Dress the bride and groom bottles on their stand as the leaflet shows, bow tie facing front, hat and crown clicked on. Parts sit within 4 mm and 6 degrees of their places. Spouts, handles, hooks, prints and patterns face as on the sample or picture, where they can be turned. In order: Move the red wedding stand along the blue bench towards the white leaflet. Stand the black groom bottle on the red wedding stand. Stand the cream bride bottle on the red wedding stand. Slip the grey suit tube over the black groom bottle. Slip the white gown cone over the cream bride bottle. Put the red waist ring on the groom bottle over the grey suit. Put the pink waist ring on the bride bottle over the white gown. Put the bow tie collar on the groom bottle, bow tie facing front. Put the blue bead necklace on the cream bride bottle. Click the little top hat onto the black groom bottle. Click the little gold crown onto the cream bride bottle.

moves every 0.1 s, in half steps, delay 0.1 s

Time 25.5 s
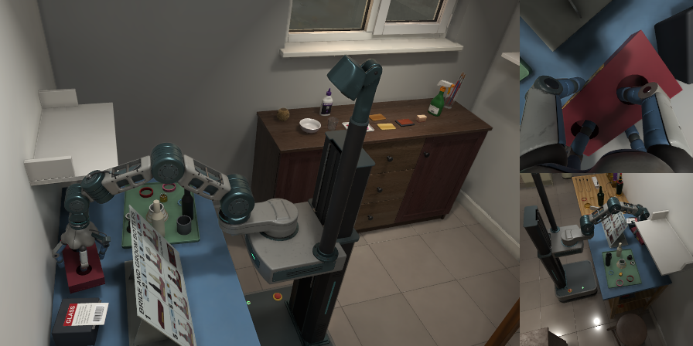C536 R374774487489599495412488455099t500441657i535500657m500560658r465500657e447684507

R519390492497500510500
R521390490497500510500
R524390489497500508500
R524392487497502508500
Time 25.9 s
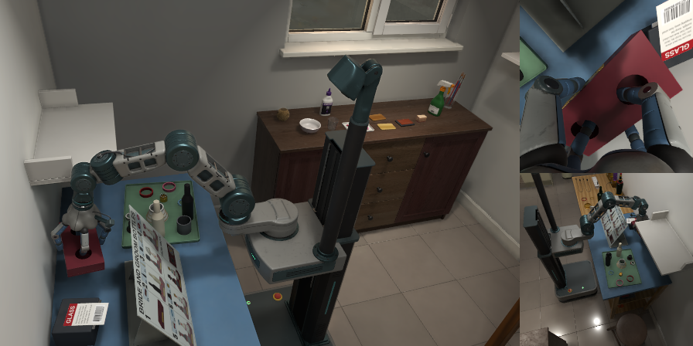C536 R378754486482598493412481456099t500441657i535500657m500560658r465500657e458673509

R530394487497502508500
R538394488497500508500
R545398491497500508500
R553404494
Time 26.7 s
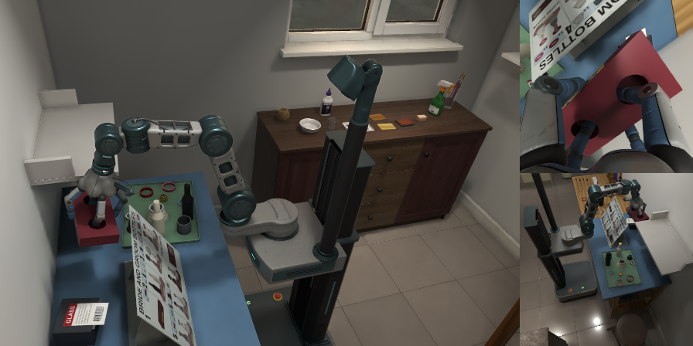C536 R396718483474596491413473458099t500441657i535500657m500560658r465500657e482660511

R567462512
R545472507500502498500
R524484505
hold
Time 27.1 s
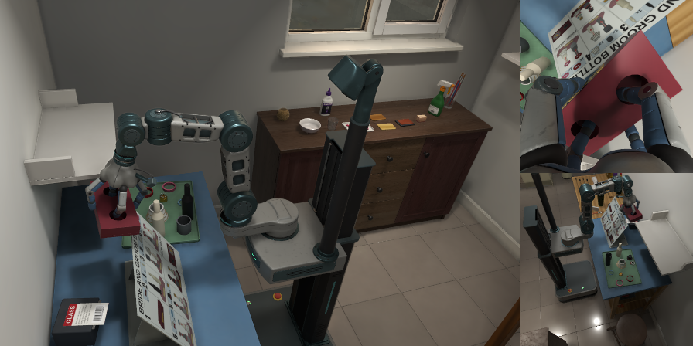C536 R410711485475597491413474459099t500441657i535500657m500560658r465500657e494658514

hold
hold
hold
hold
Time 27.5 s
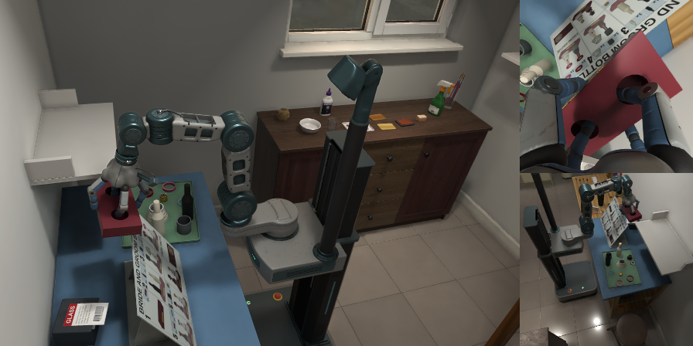C536 R411711485476597492412475459099t500441657i535500657m500560658r465500657e494658514

R504488502
hold
hold
R504488500
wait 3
R504490500
R506492499
R508492499498500500500e499500510
R508492497e496500518
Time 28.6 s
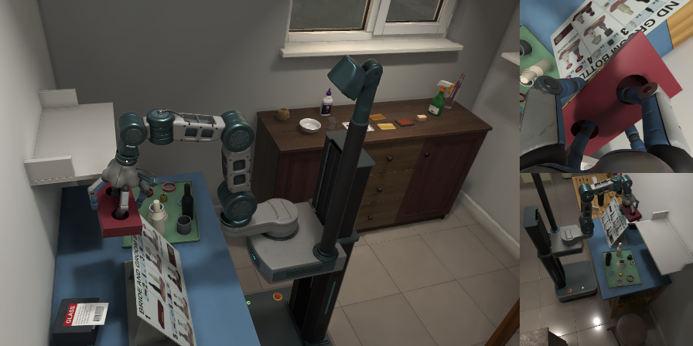C536 R411711485476597491412475459099t500441657i535500657m500560658r465500657e495658514

R510494497e493500521
R515494496500500498500e495500524
R519496496498502498500e495500526
R521496496498502498500e496498530
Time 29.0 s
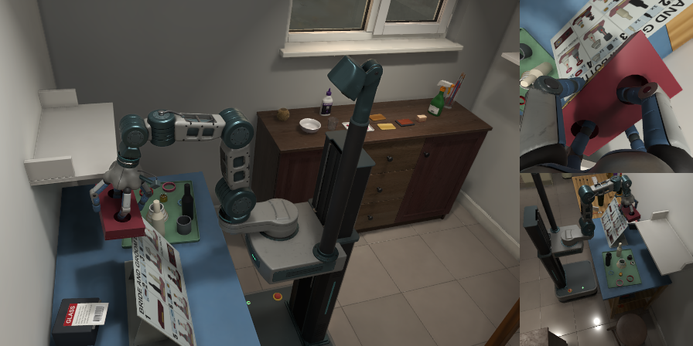C536 R413712484477597491412476460099t500441657i535500657m500560658r465500657e494658518

R524498499498502498500e498498534
R530498500e500500536
R536498500500502498500e501500538
R540498503500502496500e503500539
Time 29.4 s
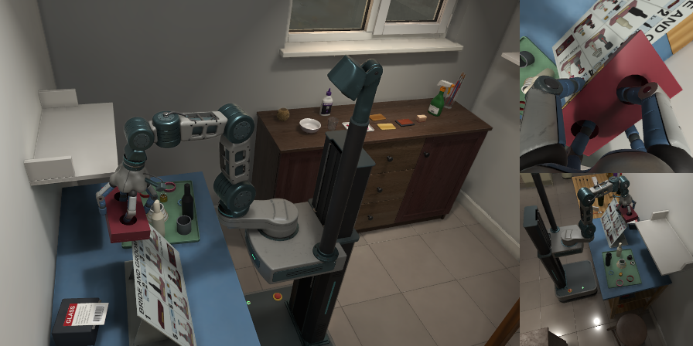C536 R418714483478597491411477461099t500441657i535500657m500560658r465500657e494658525

R542500503e505500539
R546500506498502498500e509500541
R549498508500502498500e511500542
R553498510e511500540
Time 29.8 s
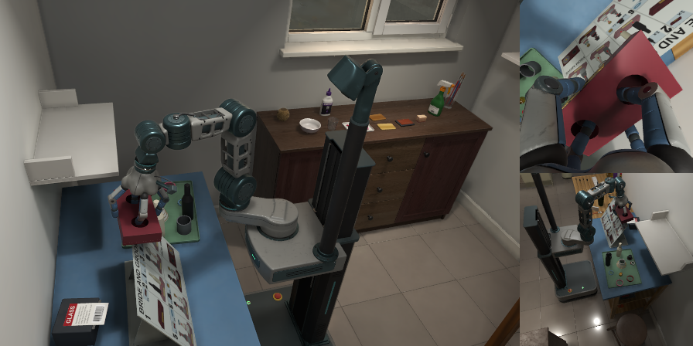C536 R427716484480598491410478463099t500441657i535500657m500560658r465500657e495658534

R551498510500500498500e514500538
R551498510500500498500e514500536
R549496510500502498500e514498532
R549496512e515500528
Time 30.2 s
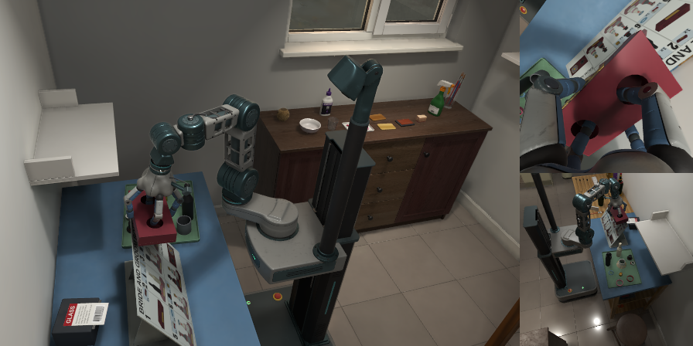C536 R437718486481598492409480464099t500441657i535500657m500560658r465500657e497658542

R543496511500500498500e513500526
R539496511
R531494508
R526494505502502500500
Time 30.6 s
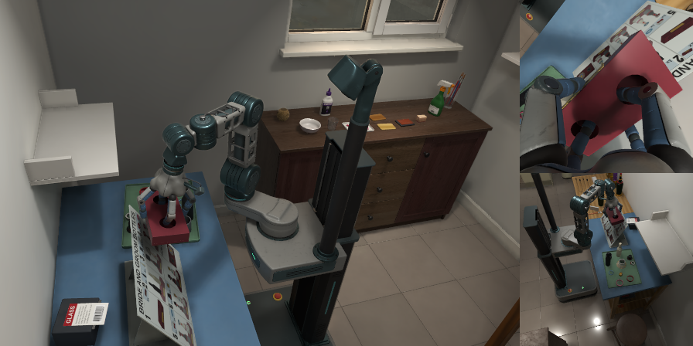C536 R446719488482598493409481464099t500441657i535500657m500560658r465500657e501658548

R518494504
R512494503
hold
R504490502
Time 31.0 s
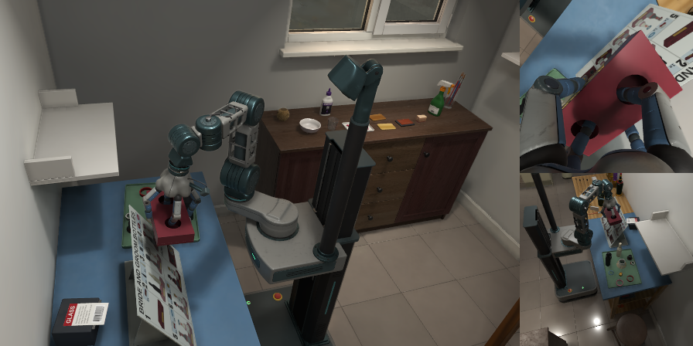C536 R449719489482598494408481465099t500441657i535500657m500560658r465500657e502658550

hold
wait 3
R500492500
R500494500
hold
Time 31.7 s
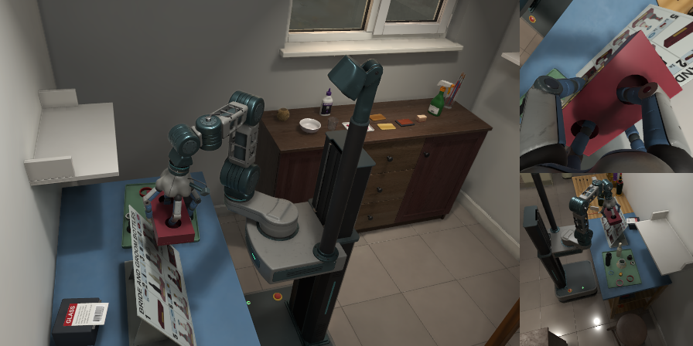C536 R449719489482598494408481465099t500441657i535500657m500560658r465500657e502658550

R502492502
hold
hold
R512506503
R522524505500500498500
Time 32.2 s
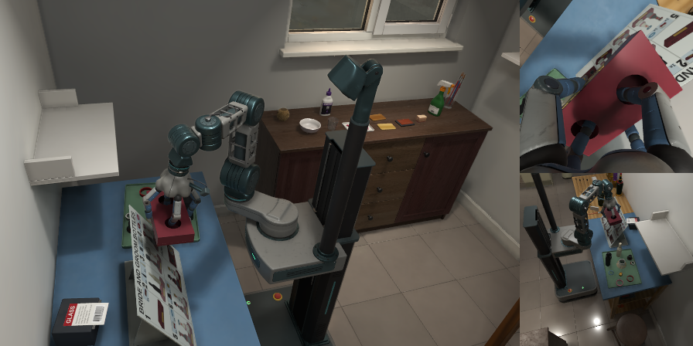C536 R449720489482598494408481465099t500441657i535500657m500560658r465500657e502658550

R536546506500500496500
R541562507501502494500
R547572508501502494500
R547576508501502494500
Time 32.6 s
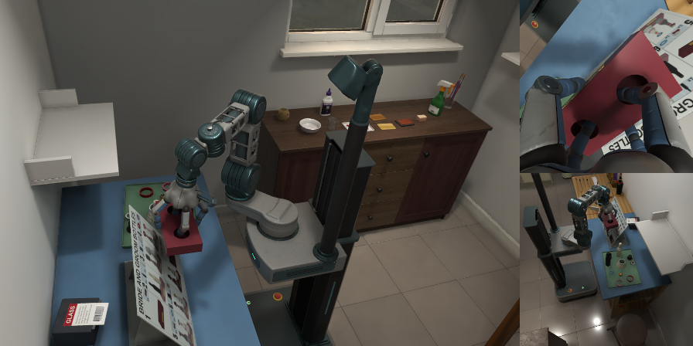C536 R456733490485599495407484466099t500441657i535500657m500560658r465500657e503658553

R545576509501502494500
R541578509501502494500
R539578509501502494500
R539580507501502494500e495504471
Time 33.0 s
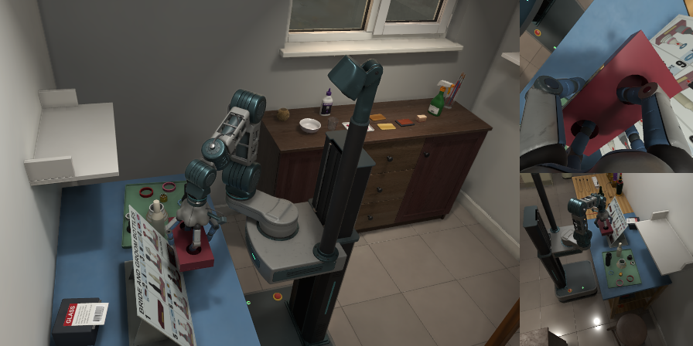C536 R465751491488599496406488467099t500441657i535500657m500560658r465500657e503658553

R536580506
R535582510500502496500
R532582506
R528580505502500496500
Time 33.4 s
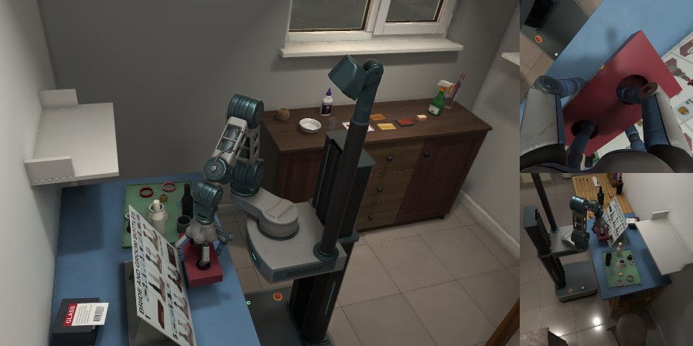C536 R472771493491600496405491469099t500441657i535500657m500560658r465500657e501659546

R523570507e486522448
R517558506500502498500e489524456
R510540503e490520467
R506524503e491514477
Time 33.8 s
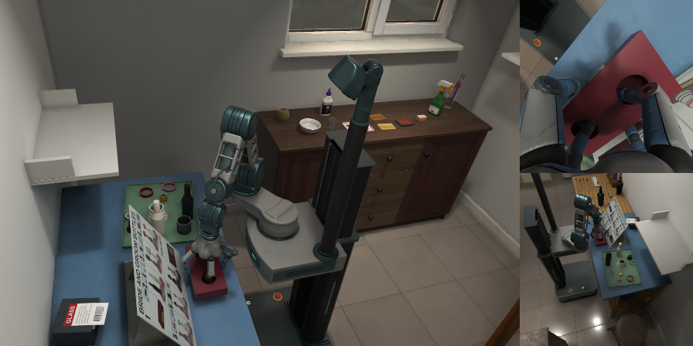C536 R477787494493600497405493469099t500441657i535500657m500560658r465500657e497663534

R502514502e494510485
R502510502e495510487
Re499506494
R502494500
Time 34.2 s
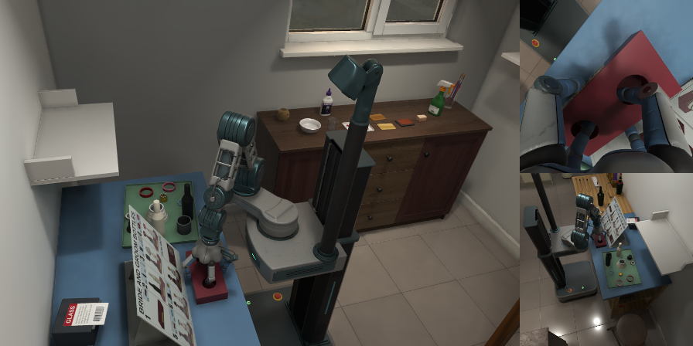C536 R477792494493600497405493469099t500441657i535500657m500560658r465500657e496665529

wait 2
R500490500500500500500
hold
R500492500
hold
